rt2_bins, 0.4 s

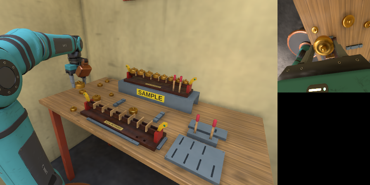R 274 411 169, -1 0 -100, 91 41 0, 62. Base. Camera 147 -459 479, 48 78 -41, 85 -52 1

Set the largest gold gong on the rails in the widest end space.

0 155 80 101 128 128 128 134 128 128 128
